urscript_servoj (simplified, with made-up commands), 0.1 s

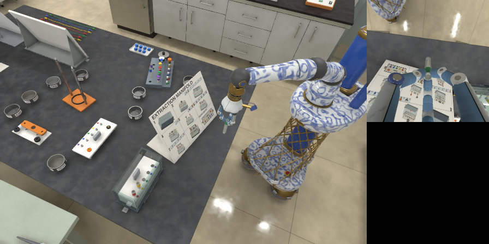R joints -7 56 -45 48 36 86 -32, 659 -112 1062, 1 0 -100, 99 12 1, 10, tips 0 -13 146, 11 7 146, -11 6 146. Torso joints 576. Base. Camera 1263 335 1924, -38 -50 -78, -82 58 4
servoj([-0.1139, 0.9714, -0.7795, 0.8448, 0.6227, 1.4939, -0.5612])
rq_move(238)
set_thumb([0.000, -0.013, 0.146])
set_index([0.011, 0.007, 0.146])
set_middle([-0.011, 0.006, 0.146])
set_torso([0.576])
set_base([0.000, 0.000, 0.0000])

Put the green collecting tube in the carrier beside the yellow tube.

rq_move(255)
set_thumb([0.001, -0.001, 0.140])
set_index([-0.006, -0.003, 0.134])
set_middle([0.004, -0.001, 0.138])
set_base([0.035, 0.001, -0.0030])
